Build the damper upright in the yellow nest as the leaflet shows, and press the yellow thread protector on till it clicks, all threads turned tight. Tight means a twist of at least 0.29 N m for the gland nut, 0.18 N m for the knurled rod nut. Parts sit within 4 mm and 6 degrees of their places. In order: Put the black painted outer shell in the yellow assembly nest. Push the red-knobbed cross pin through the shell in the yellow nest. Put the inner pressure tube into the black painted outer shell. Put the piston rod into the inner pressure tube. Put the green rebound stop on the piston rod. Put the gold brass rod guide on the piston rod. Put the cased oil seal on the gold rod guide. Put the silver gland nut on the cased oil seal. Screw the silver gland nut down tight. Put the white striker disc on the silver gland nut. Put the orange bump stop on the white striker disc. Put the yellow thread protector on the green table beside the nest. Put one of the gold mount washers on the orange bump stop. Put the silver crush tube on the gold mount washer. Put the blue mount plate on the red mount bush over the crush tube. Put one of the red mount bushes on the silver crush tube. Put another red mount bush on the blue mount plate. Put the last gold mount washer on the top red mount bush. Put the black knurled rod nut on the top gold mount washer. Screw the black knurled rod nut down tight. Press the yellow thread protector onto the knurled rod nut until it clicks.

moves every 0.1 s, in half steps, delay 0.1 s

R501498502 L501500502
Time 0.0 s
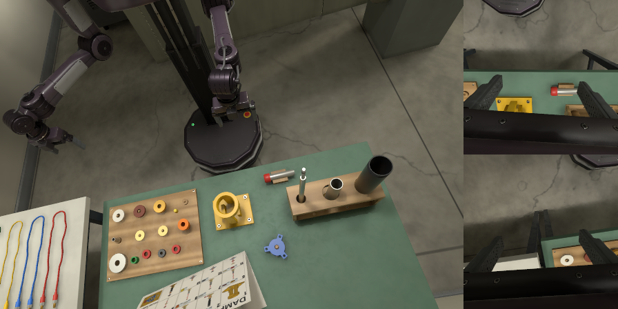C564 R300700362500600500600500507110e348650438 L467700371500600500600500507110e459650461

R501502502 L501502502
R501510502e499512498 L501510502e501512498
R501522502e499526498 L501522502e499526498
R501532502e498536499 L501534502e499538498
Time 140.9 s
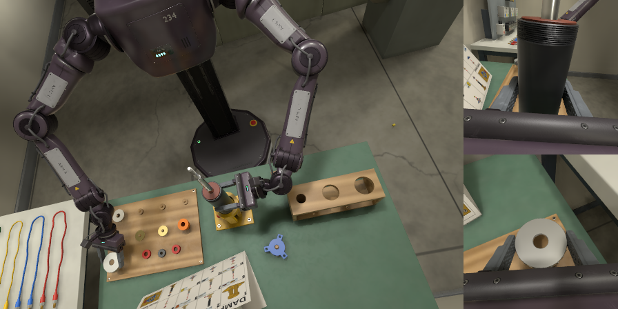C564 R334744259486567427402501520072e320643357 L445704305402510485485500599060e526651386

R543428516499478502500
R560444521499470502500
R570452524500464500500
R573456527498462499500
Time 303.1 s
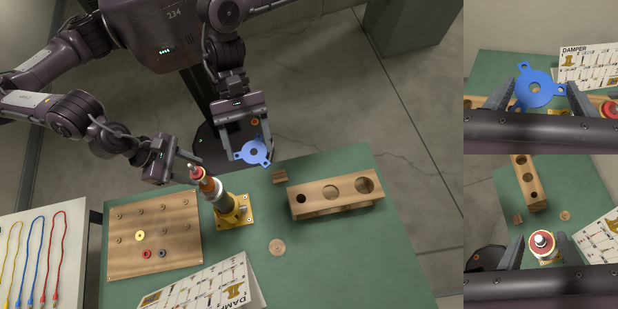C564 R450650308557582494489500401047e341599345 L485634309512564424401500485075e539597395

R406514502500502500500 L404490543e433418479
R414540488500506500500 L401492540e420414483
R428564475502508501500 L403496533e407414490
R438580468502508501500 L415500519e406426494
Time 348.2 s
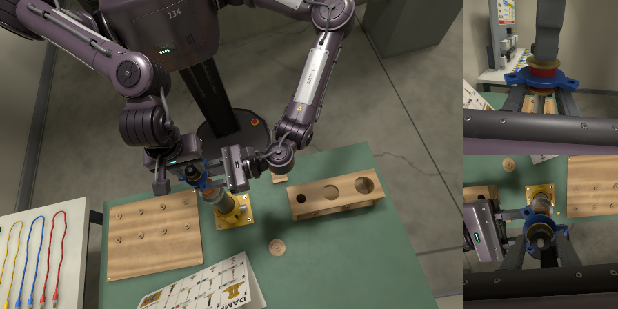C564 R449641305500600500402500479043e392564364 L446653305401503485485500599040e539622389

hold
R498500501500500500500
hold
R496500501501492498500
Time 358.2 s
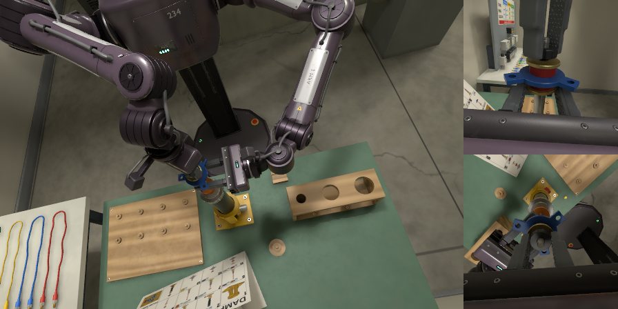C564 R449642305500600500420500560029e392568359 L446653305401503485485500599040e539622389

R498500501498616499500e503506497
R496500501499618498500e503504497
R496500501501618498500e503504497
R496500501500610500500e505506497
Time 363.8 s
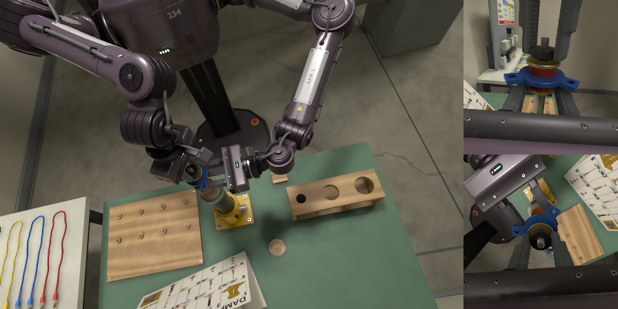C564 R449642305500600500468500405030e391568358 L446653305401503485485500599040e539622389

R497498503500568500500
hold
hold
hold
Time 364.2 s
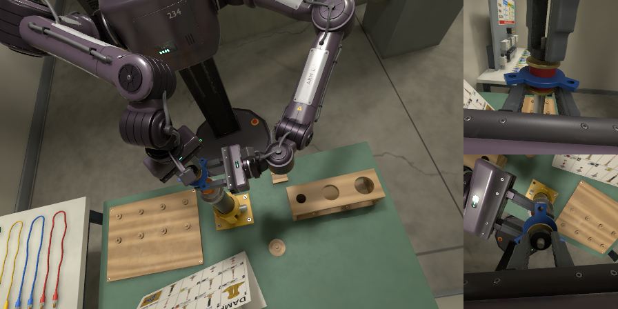C564 R449642305500600500425500434029e391569358 L446653305401503485485500599040e539622389

R497500503500550500500e508504500
R495500503500600500500e508504500
R495500503500614500500e506504500
R496500501500616500500e507504498
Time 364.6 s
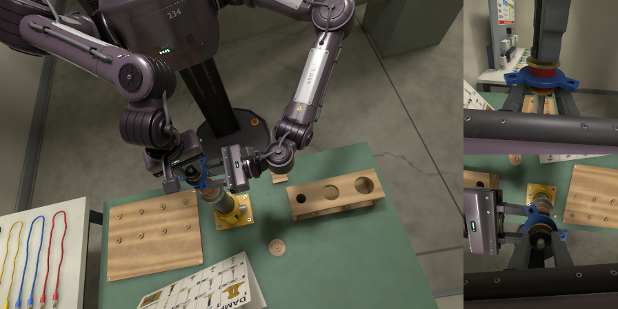C564 R449642305500600500406500465029e391569358 L446653305401503485485500599040e539622389

R498500501500618500500e507504498
R498500501500618500500e507506498
R497500503500616500500e507506498
R497500503498616499500e505506497
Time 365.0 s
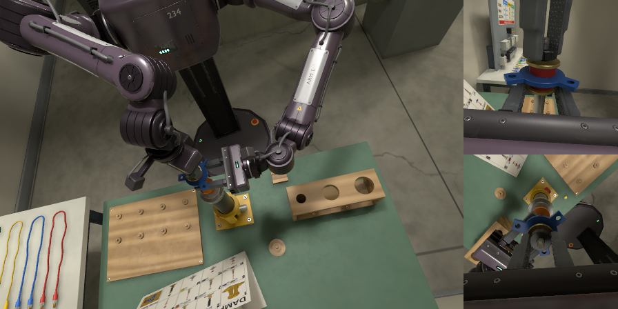C564 R449642305500600500420500560029e391569358 L446653305401503485485500599040e539622389

R498500501498618499500e505506497
R496500501501618498500e505504497
R498500501501616498500e503504497
R496500501500616500500e506504500
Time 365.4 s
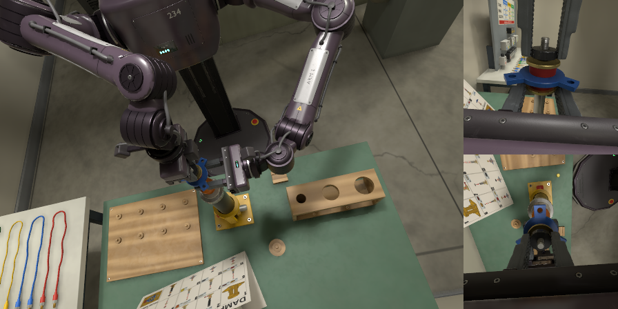C564 R449642305500600500496500600029e391569358 L446653305401503485485500599040e539622389

R497500503500618500500e507506498
R497500503498618499500e505506497
R498500501500618500500e507506498
R496500501500614500500
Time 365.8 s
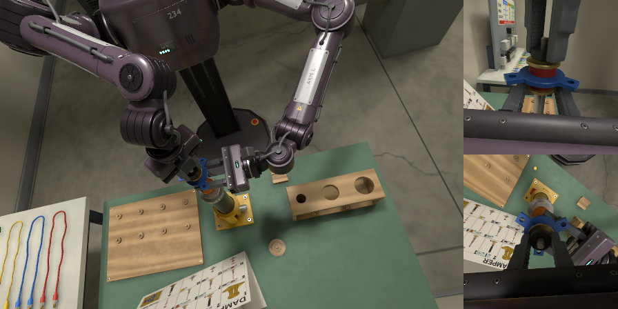C564 R449642305500600500576500565029e391569358 L446653305401503485485500599040e539622389

R496500501500600500500e505510491
R496498501500580500514
R497498503500548500500
R497498503499514498500
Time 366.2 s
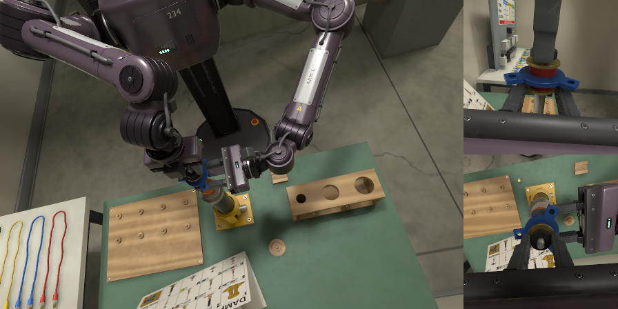C564 R449642305500600500600500503029e391570357 L446653305401503485485500599040e539622389

R497500503498476499500e504496507
R495500503500442500500
R497498503500414500500
R497500503500398500500
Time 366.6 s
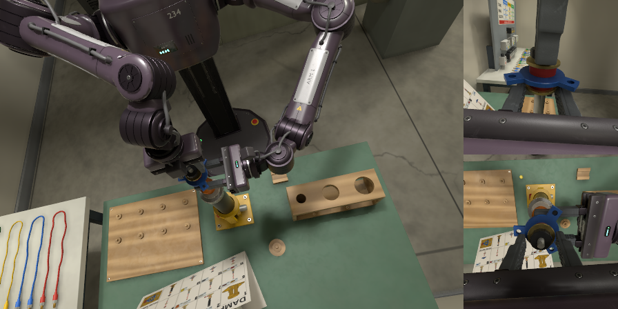C564 R449642305500600500596500529043e391569358 L446653305401503485485500599040e539622389

R497500503500392500500
R498500501500392500500
R496498501500392500500e510494509
R495498503500392500500e508502502
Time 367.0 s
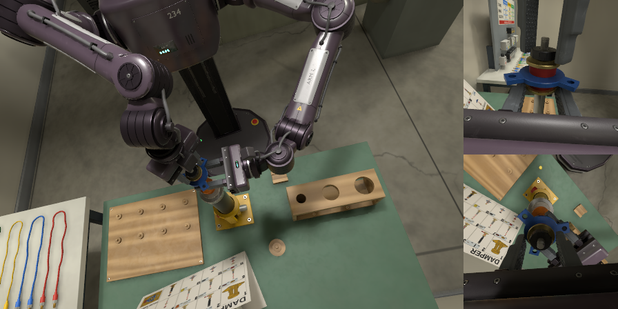C564 R449642305500600500544500590043e391565362 L446653305401503485485500599040e539622389

R497498503500392500500e507504498
R498500501500390500500e507504498
R498500501500390500500e507504498
R497500503500392500500e505506497
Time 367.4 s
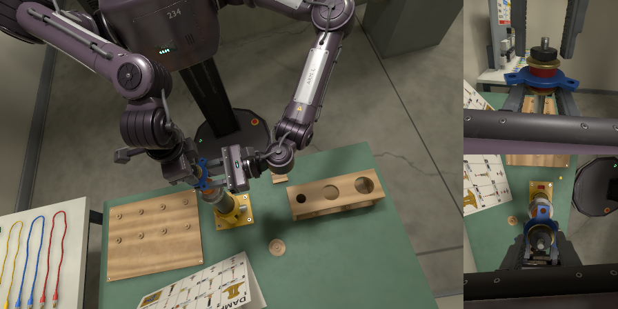C564 R449642305500600500473500596043e392565363 L446653305401503485485500599040e539622389

R497498503500392500500
R498500501500392500500e508504500
R498498501498392499500e504506495
R498500501501392498500e504506495
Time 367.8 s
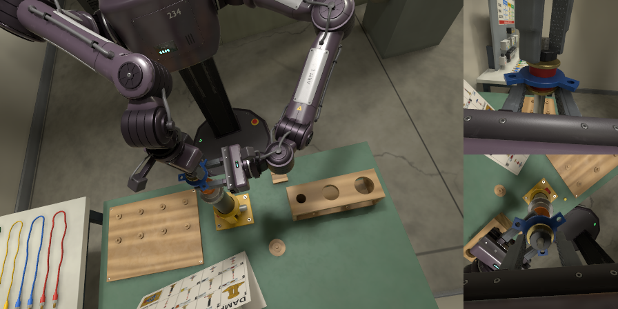C564 R449642305500600500407500536043e392564363 L446653305401503485485500599040e539622389

R496500501500390500500e505504497
R496500501500390500500e505504497
R497498503500392500500e505504497
R497498503500392500500e505506497
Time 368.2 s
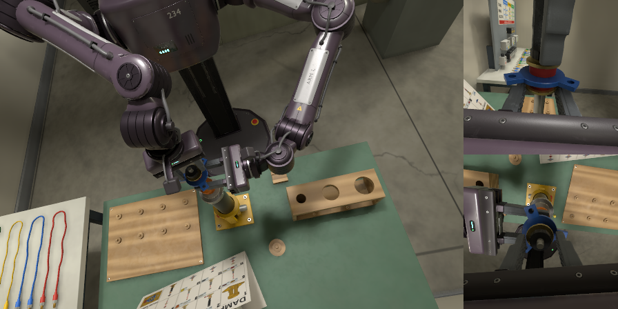C564 R449642305500600500411500455043e392564363 L446653305401503485485500599040e539622389

R498498501500390500500e507506498
R498498501500390500500
R498500501500392500500e506502502
R495500503500394500500e504506495
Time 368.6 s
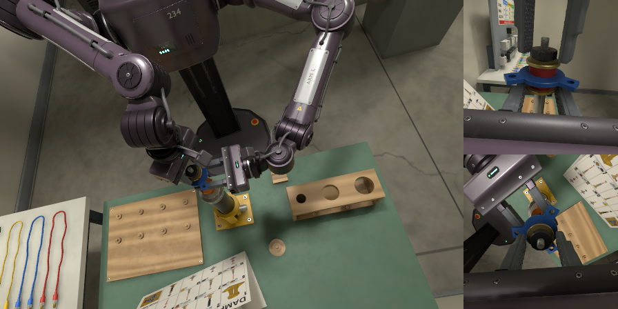C564 R449642305500600500473500404043e392564364 L446653305401503485485500599040e539622389

R497500503501408498500e504506495
R498498501500426500475
R496498501500456500500e507504498
R497498503500482500500
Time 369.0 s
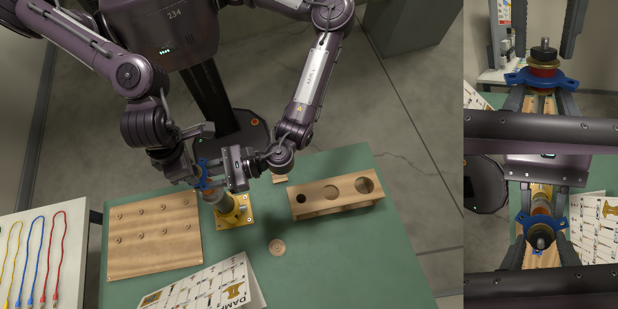C564 R449642305500600500536500407043e392563365 L446653305401503485485500599040e539622389

hold
hold
hold
hold
R498500501500510500500
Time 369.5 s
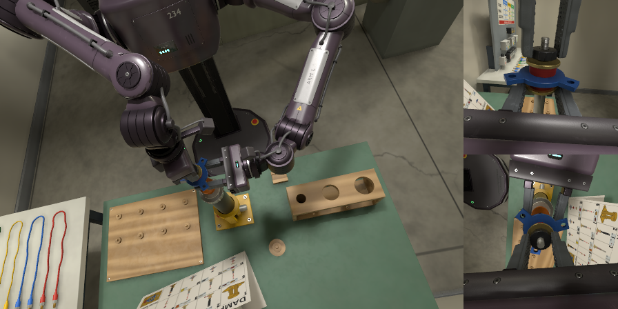C564 R449642305500600500540500408029e392563364 L446653305401503485485500599040e539622389

R498500501500522500500
R498500501501532498500
R497500503501538498500
R495500503500540500500
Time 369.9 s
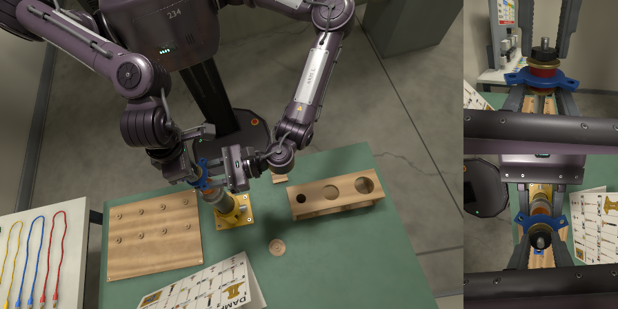C564 R449642305500600500522500402029e392564363 L446653305401503485485500599040e539622389

R498500501500540500500
R498500501500540500500
R498500501500540500500
R497500503500540500500
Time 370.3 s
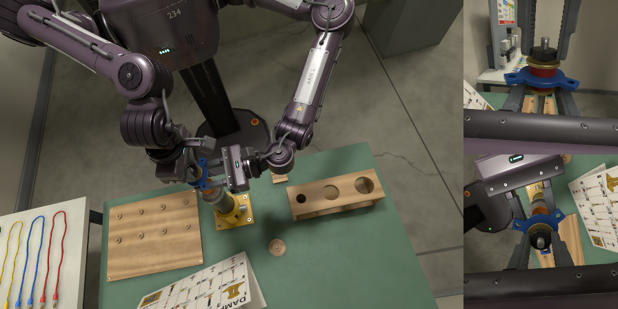C564 R449642305500600500492500400029e391566362 L446653305401503485485500599040e539622389

R497500503500540500500
R497500503500540500500
R498500501501540498500
R498500501501540498500
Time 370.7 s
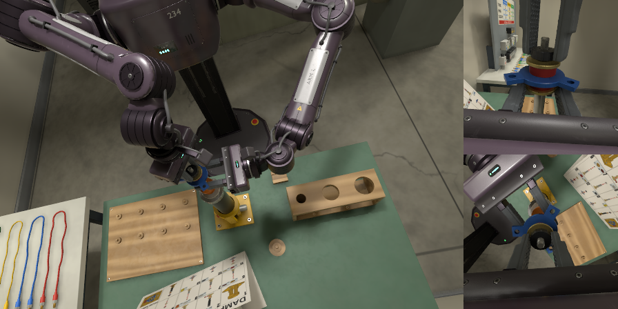C564 R449642305500600500462500407029e391567360 L446653305401503485485500599040e539622389

R496500501500538500500
R497500503500528500500
R497500503500518500500
R497500503500496500500
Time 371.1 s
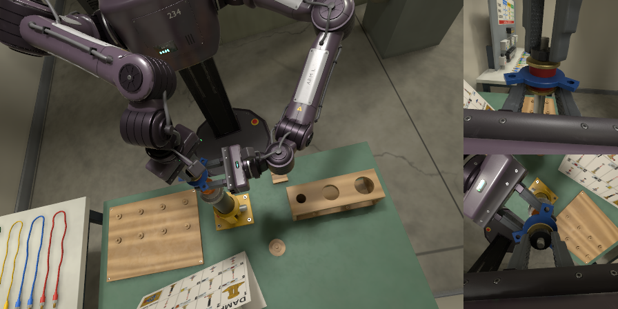C564 R449642305500600500441500419029e391569358 L446653305401503485485500599040e539622389

L498498501
hold
hold
hold
R497498503500508500500
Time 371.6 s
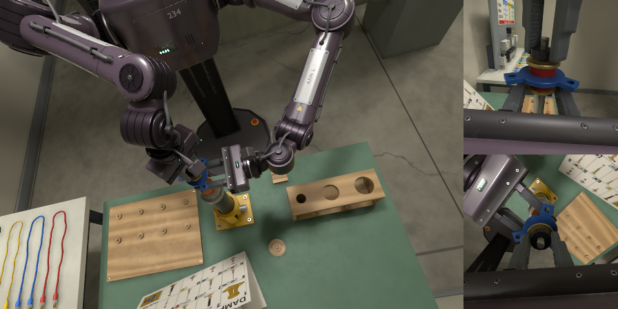C564 R449642305500600500444500417029e391569358 L446653305401503485485500599040e539622389

R497498503500518500500
R498498501500526500500e506502502
R498498501500530500500
R495498503500528500500
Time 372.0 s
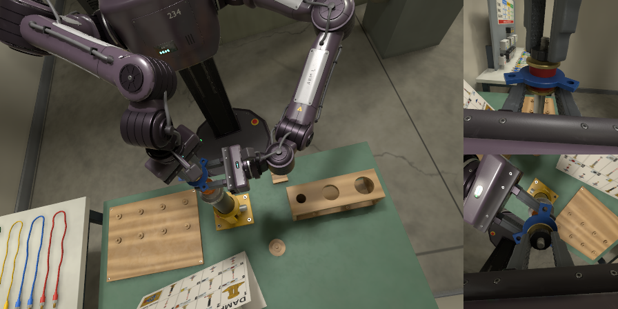C564 R449642305500600500433500426029e391568358 L446653305401504486486500599040e539622389

R495500503498522499500
R497500503498512499500
hold
R497500503500502500500
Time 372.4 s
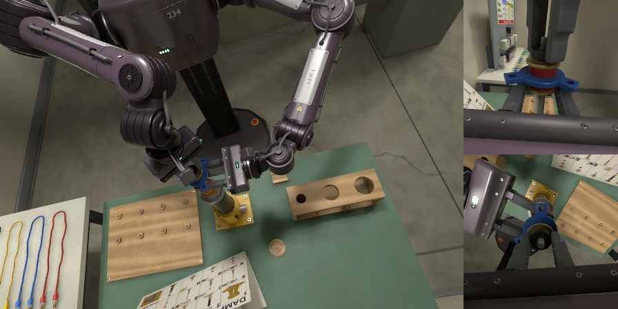C564 R449642305500600500424500435030e391569358 L446653305401504485485500599040e539622389

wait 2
R497500503500510500500e510502503
R497500503500520500500e509500505
R497498503501526498500
R497498503501530498500
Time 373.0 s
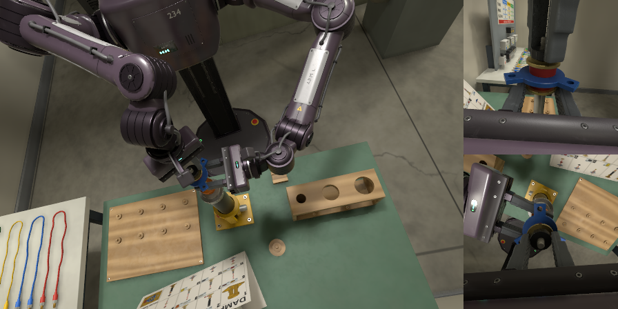C564 R449642305500600500420500440030e391568359 L446653305401504485485500599040e539622389

R496498501500532500500e509506498
R495500503500532500500
R497500503500532500500e510504501
R497500503500532500500
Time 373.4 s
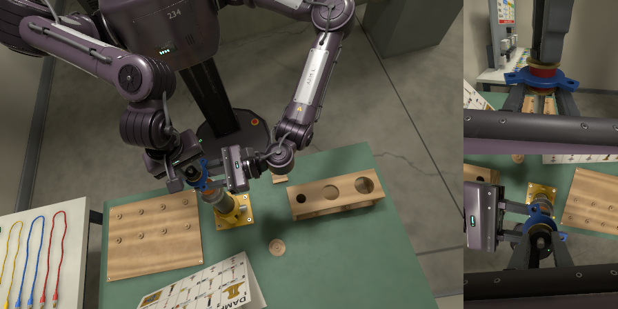C564 R449642305500600500408500460029e391569358 L446653305401504485485500599040e539622389

R497500503500528500500
R495500503500524500500e508500500
hold
R497500503500506500500
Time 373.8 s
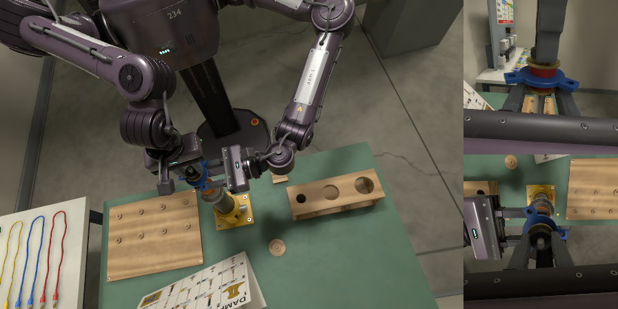C564 R449642305500600500402500480029e391568359 L446653305401504486486500599040e539622389

hold
hold
R498500501500510500500
R495498503500520500500
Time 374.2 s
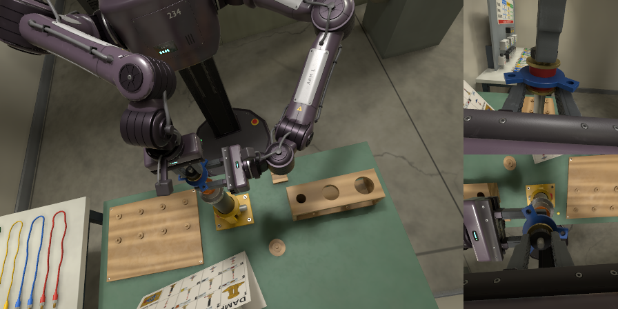C564 R449642305500600500402500481029e391568359 L446653305401504486486500599040e539622389

R495498503500526500500
R497498503498530499500e505506497
R497500503498534499500e506502502
R497500503500534500500
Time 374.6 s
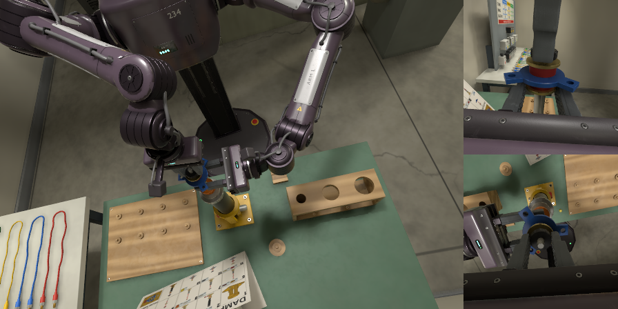C564 R449642305500600500400500499030e391569358 L446653305401504486486500599040e539622389

R497498503500532500500
R498498501500530500500e507504498
R497500503501526498500
R497500503501522498500
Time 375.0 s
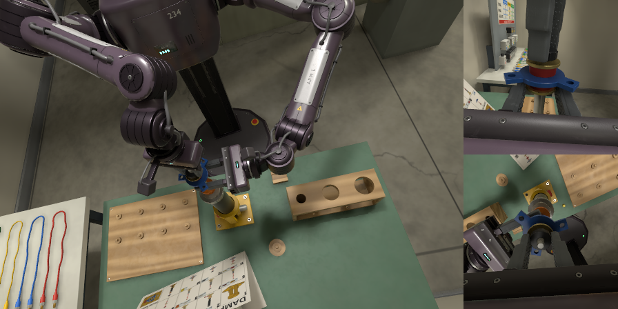C564 R449642305500600500403500524029e391569358 L446653305401503485485500599040e539622389

R495500503500514500500
hold
hold
R497500503500502500514
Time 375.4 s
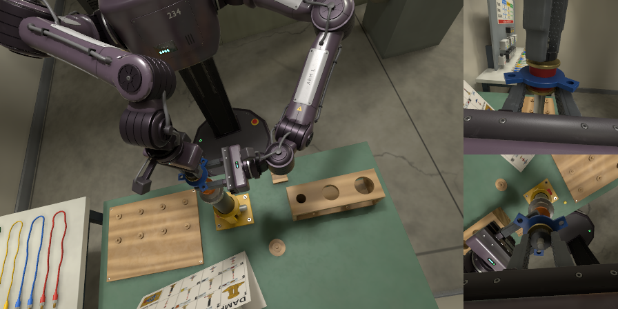C564 R449642305500600500406500533029e391569358 L446653305401504486486500599040e539622389

hold
hold
hold
hold
hold
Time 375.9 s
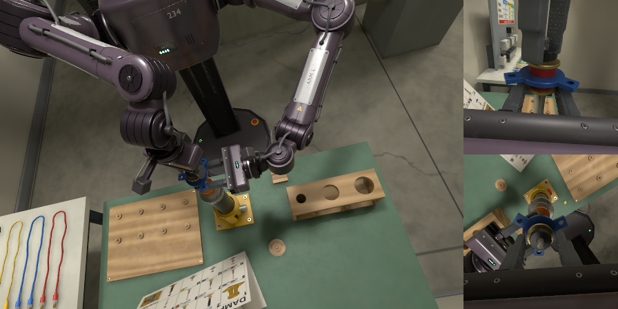C564 R449642305500600500406500533043e391569358 L446653305401504485485500599040e539622389

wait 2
R497474503e516492517
R495454503498498499500e520480531
R487454502494490498500
R472470502488478499500
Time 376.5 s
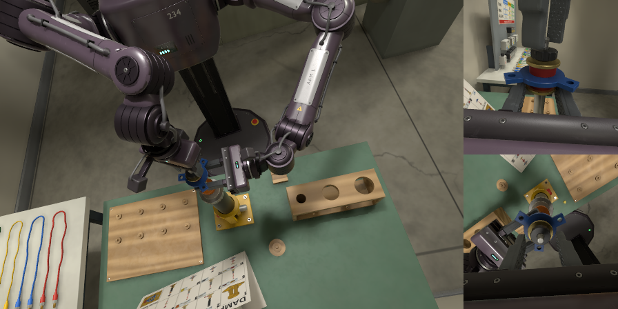C564 R449637305500600500406500533043e392566361 L446653305401504485485500599040e539622389

R449486498476456497500
R430498499464436496500
R425504501459424492500e346500502
R430508503457420492486e338532491
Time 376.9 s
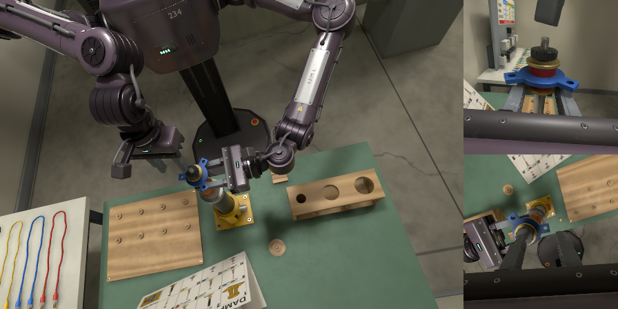C564 R439634305505598483400505501043e374560365 L446653305401503485485500599040e539622389

R441520504460426495500e356548494 L498498501500494500500
R454538508468436495500e379562493 L500498500500490500500
R471564515480454496500e413566485 L501498502499488502500
R480588519491470495500e447558483 L499498502499488502500
